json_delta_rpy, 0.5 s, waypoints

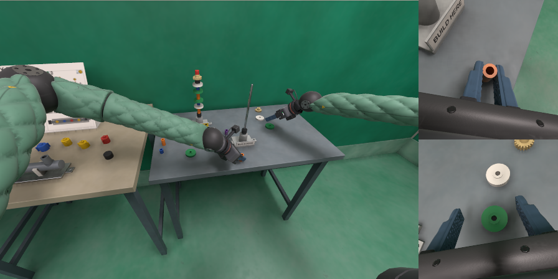R 831 -496 74, 63 33 -71, 46 -89 0, 76. L 617 -250 23, 15 -69 -71, -98 -22 0, 16. Camera 146 -21 544, 76 -13 -64, -18 -98 0

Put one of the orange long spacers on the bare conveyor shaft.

{"right": {"position": {"x": 0.0, "y": 0.0, "z": -0.1}}, "left": {"position": {"x": 4.4, "y": -2.6, "z": 35.6}, "rotation": {"roll": -0.1, "pitch": 0.0, "yaw": 0.0}, "grip": 0.07}}
